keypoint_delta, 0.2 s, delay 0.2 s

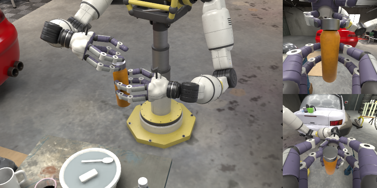R -132 672 1226, 92 37 -13, -14 0 -99, 73, tips 29 -49 234, 29 50 235, -29 42 233, -29 -40 232. L -131 811 1224, -95 1 32, 32 -1 95, 63, tips 29 44 234, 29 -44 234, -29 -44 234, -29 44 234. Camera 1010, -3 59 81, 100 5 0

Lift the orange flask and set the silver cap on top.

R516483500460565502473551510t500500500i500500500m500486497r500515496 L501498500496498486505497515t500473492i500538487m500537488r500463488
